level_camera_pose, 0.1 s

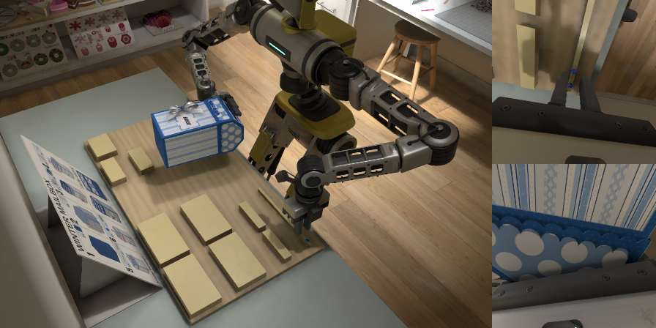R -33 878 1052, 39 -1 -92, -36 92 -16, 105. L 164 960 751, 0 100 0, 84 -1 54, 19. Base. Camera 1018, 1 70 72, 100 -2 0
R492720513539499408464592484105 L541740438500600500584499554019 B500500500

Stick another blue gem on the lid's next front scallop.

R492719513539499408464592484070 L541741438
